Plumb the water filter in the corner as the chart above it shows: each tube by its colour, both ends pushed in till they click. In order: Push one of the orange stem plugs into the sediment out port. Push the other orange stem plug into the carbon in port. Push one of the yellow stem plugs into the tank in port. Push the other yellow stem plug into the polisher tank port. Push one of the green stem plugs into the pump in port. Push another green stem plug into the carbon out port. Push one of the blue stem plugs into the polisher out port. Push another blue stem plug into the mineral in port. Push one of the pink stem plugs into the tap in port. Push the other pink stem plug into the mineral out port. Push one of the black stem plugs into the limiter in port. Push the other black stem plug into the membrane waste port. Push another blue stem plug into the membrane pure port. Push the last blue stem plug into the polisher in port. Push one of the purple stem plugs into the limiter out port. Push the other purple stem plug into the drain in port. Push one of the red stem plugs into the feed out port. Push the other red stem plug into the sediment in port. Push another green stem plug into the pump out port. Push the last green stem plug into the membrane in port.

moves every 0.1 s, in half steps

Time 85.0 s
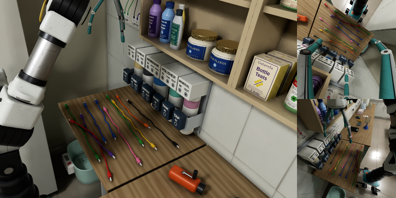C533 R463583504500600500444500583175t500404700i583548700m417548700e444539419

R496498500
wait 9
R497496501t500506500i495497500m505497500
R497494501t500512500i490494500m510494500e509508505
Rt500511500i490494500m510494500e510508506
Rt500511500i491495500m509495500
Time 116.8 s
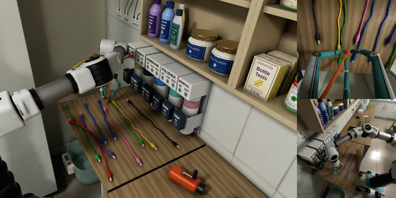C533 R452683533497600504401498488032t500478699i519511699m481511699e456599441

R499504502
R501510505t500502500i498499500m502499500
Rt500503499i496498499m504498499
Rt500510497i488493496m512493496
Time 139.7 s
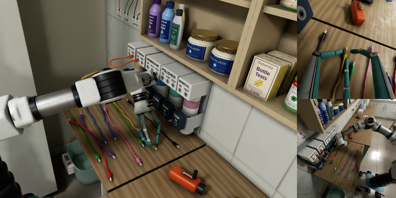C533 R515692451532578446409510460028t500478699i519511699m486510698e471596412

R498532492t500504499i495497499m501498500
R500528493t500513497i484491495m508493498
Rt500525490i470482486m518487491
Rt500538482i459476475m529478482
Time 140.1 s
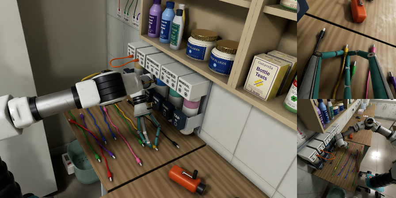C533 R515695451532578446409511461008t500483698i508504696m499505693e471598412

R499514495t500538482i461478475m530476480
Rt500538483i460477474m530475480
Ri460477475m532476479
hold
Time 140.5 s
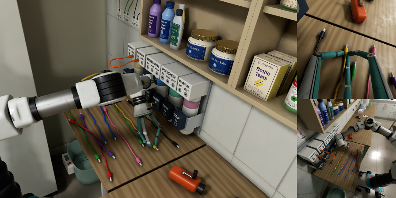C533 R516696450533578446409511461007t500485696i508505696m501506693e471599412

hold
R496488495499496502500
R499464495499492502500
R505438491499484502500
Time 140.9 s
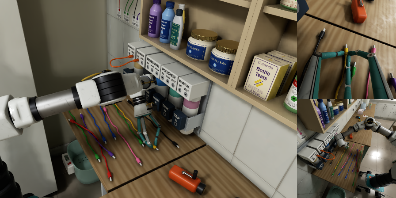C533 R516695450533578446409511459008t500486696i508505696m502507693e471598411

R514420487499474502500t500534486i462478477m528476481
R525416477499464502500t500526490i470483484m520481488e507460428
R540422467500456500500t500525491i471483485m518481489e510466407
R548426461500452500500
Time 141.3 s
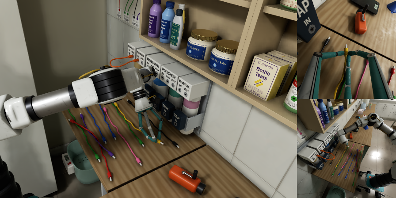C533 R520683447541578453417510444008t500486697i508505697m502507694e472590401

R551430456500450500500t500526490m519481488
R546436460500450500500
R542442464500450500500e499484393
R529450473501448498500e499498393
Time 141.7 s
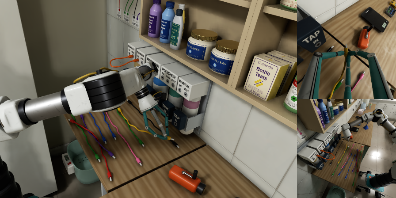C533 R529673442552578466436510424008t500486697i508505697m501507694e472585384

R519456483501448498500e498506400
R502466497501448498500
R488474509501448498500
R473484523500448500500
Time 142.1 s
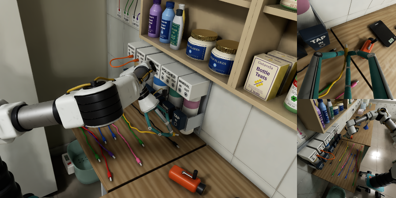C533 R531667441560578483460511409008t500486697i508505697m501507694e471585370

R459492534500448500500
R449500544500448500500
R439506550500448500500
R435508557500448500500
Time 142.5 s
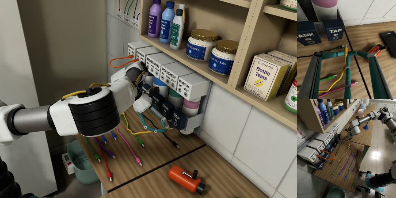C533 R525667448563578500487511401008t500486697i508505697m501507694e470585363

R433508561500448500500e498506483
R435508564502450501500e499504490
R443508567502452501500
R468506564502456501500
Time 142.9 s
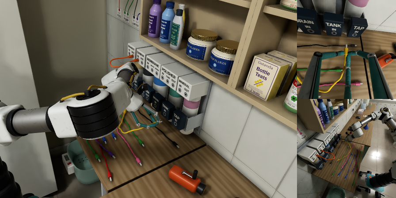C533 R515669459561578517514511402008t500486697i508505697m501507694e469585362

R496504563502464501500
R522502554500476500500
R536500546
R532498532501494498500
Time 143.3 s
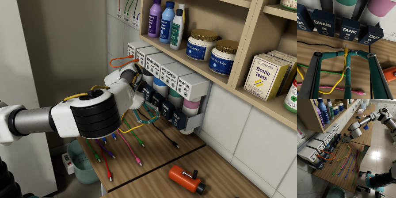C533 R517670469557578526529511405008t500486697i509505697m501507694e471587364

R521498519
hold
hold
hold
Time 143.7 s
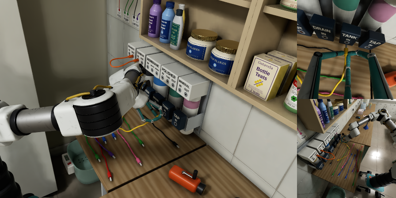C533 R520670471557578527530511405008t500486697i509505697m501507694e471588366

R497496501
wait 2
R499496506500508500500
R503498511500514500500
R505498515
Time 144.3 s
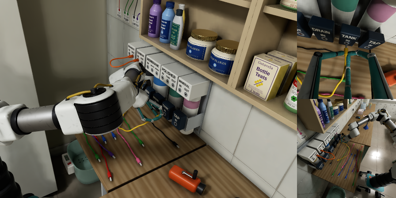C533 R520669472558578525526511404008t500486697i509505697m501507694e471588368

R510498515
R512498511
R509498508
R506498506
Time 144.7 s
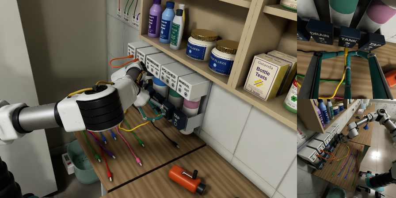C533 R522670473558578524524511404008t500486697i508505697m501507694e472588371

Rt500528489i468481483m522480487
Rt500532487i464479479m526477483
Rt500536484i460476475m530475479
Rt500537483i458475473m533473477
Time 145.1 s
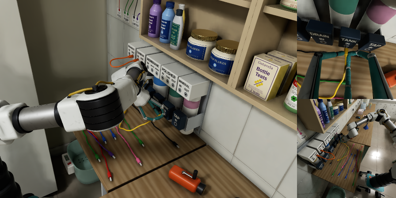C533 R522670473558578524524511404008t500487697i508506697m502508694e472588371

hold
R502496504
R507496508
R512496511
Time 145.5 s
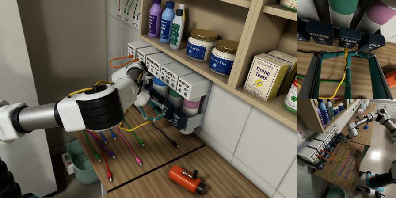C533 R523669474558578524524511404008t500487697i508506697m502508694e472588371

R519498515e501498514
R519498515e501498514
R525496517e502500517
R527498518e503506511
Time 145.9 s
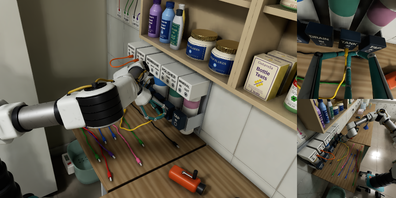C533 R524669475558578524524511404008t500488697i508506697m502508694e472587373

R528498516e504510509
R517498510
R508498502
R497502494
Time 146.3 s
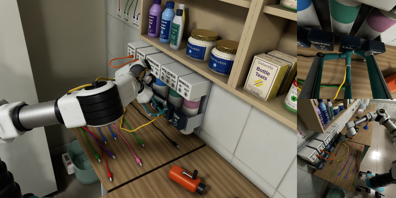C533 R525668478558577525525512404008t500501691i504487691m516500688e472587374

R487514483t500521491i464491481m518481485
R491510476t500508498i482506495m501490497
Rt500501502i491511501m492494503
Rt500503502i488509500m495491502
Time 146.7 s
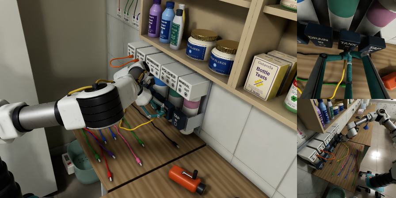C533 R525670474558578524524512404020t500509689i495482688m522499686e472588372

Rt500479511i511521512m474503515
Rt500485509i508519511m476502513
Rt500489508m478502511
Rt500490505i501516505m482500507
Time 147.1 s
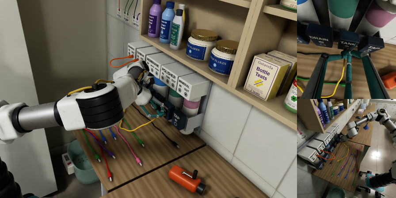C533 R524668474559577524525512404012t500506695i500485694m517501692e472587372

Rt500502499i485507497m498491499
R499498502t500503498i484506496m499490498
Rt500510495i476501490m506485493
Rt500512495i475499489m508484492
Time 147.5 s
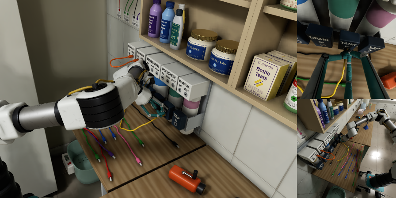C533 R524669475558578524525511404017t500508694i497484693m520500691e472587372

Rt500509496i479502491m504486495
Rt500495503i496512502m487496505
Rt500489505i503516505m480500508
Rt500490505i506509505m484504508
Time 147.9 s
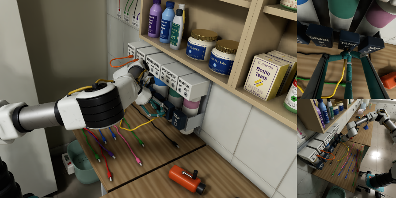C533 R524668475558577524525511404016t500508694i497485694m519501691e472587372

R494494499t500488504i507510504m482505507
R489488496t500479505i515515505m474510508
R485484494t500473504i522519504m468513506
R482482492t500473504i520519504m469512506
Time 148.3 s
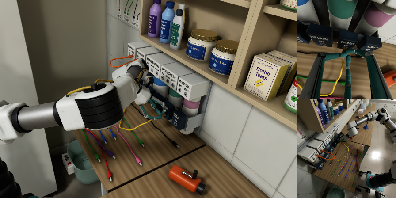C533 R523667473559577524524511404015t500490697i517500699m491512699e471586371

R483484497t500477504i507515501m482502502
Rt500492501
Rt500500499
Rt500502500
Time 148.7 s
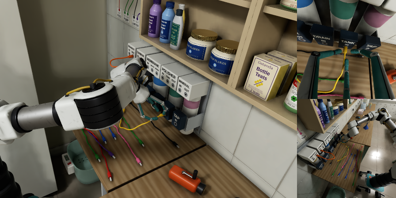C533 R522665473558578524525511404034t500476699i520511700m480512700e471586370

Rt500502500
hold
R496494500i499499500m501499500
R489486496t500505499i493496498m507496498
R483476490t500503500i498499500m502499500
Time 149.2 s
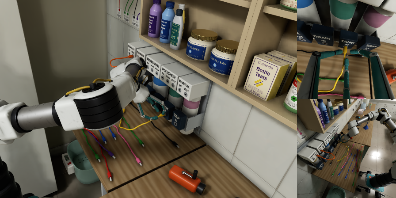C533 R521665473558578524525511404026t500479699i516509699m484509699e471585370

R469466482t500506499i493496498m507496498
R454462476500498500500t500500501i502501501m498501501
R432464470494490503500
R414476476488480505500e487484467
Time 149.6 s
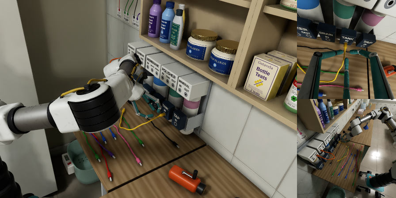C533 R514660469557578525527510404026t500480700i517510700m483510700e469583365

R406498499482470508500t500499500
R403522527479464509500
R410536548478460510500
R417542556478458510500
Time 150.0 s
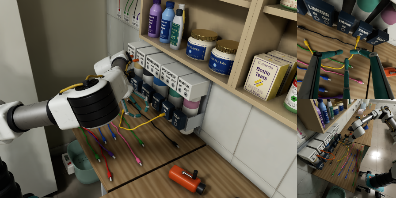C533 R499663473549583526544502410028t500479700i517510700m483510700e469581367

R421542554480458511500
R424540551481456510500e509510552
R427540550482456511500e509512549
R427538550483456509500e509514549
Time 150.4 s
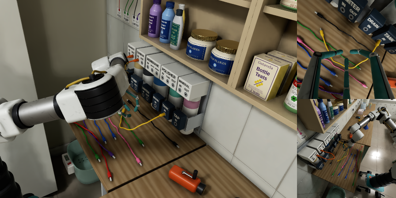C533 R487670481538589527564496423028t500479700i517510700m483510700e470582376

R427538550485456510500e510520547
R429538551487454511500e510524547
R430538550487454511500
R432538551490454510500
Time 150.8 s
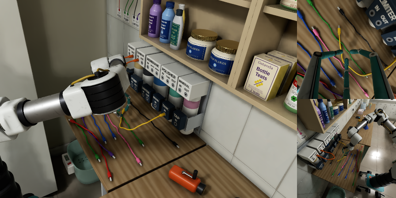C533 R475677489526593527581494442028t500479700i517510700m483510700e472585384

R437538554490454510500
R449536556492454509500
R469530563492454509500
R495524569495454509500
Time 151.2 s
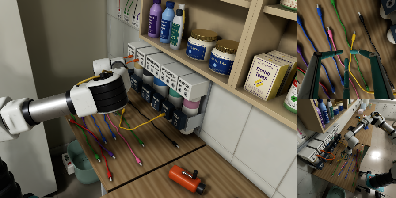C533 R467683498514595527593496464028t500479700i517510700m483510700e473590393

R525516577495456509500
R547510578498460508500
R555504569499472506500
R548500553
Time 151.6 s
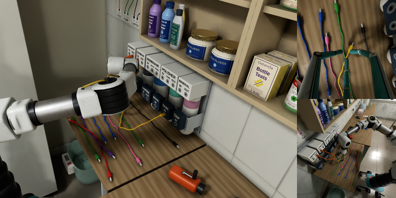C533 R474685510504596527599500483028t500479700i517510700m483510700e474598401

R532498532500492500500
R515496518
hold
R501498503
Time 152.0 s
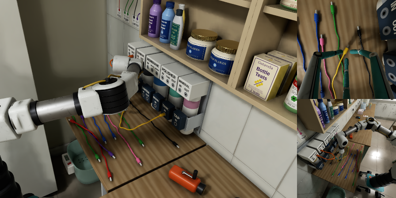C533 R477685513504596527599500486028t500479700i517510700m483510700e474601405

R499498502
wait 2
R499512506e499504506
R497526512
R498538515
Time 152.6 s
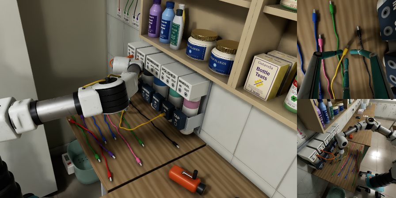C533 R477687514504596527599500486028t500479700i517510700m483510700e473601406

R499540513
R499540509
R498534503
R496524502
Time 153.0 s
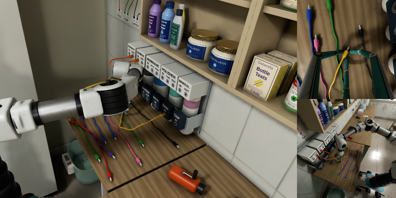C533 R478693515504596527599500486027t500479700i517510700m484510699e473604408

R497512501
Rm498501501
Rt500501500i499500500
Rt500506498i494496498m503498500
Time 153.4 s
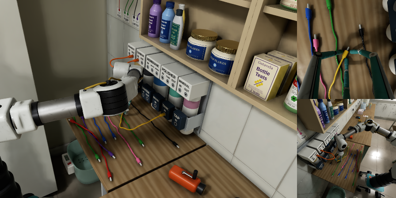C533 R478694515504596527599500486025t500480700i517510700m485509698e473605408

Rt500511496i487492495m510494497
Rt500520492i475486489m523486491
Rt500530487i466480482m533479482
Rt500533486i466477480m529477482
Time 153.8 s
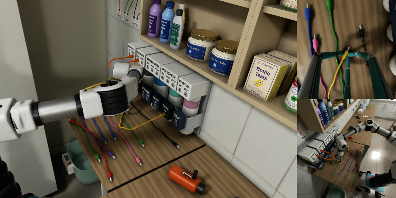C533 R478694516504596527599500486007t500486697i505507696m497507695e473605409

Rt500533485i471476482m525476484
Ri468477480
Rt500532486m524475484
Rt500531487
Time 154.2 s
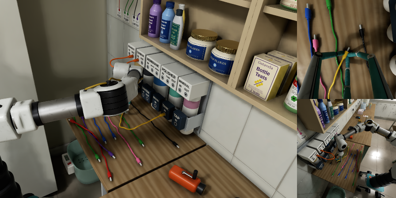C533 R478694516504596528599500486007t500486697i504507696m497507695e473605408

hold
Ri469477481m523474484
hold
R498490499m523473484
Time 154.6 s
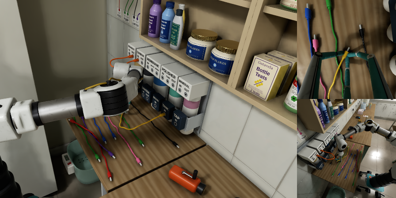C533 R478694516504596528599500486007t500486697i504507696m496506695e473605408

R500474500
R513464505m523472484
R534464513t501526490i478482487m515476489
R549480519t501523492i483485490m512478491
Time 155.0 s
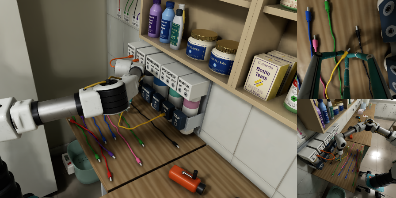C533 R481690516504596527599500486008t500485698i500506695m493505696e473604408

R553500521t501524491m514479490
R539516516t501525491m516480490
R522528510
R509528505
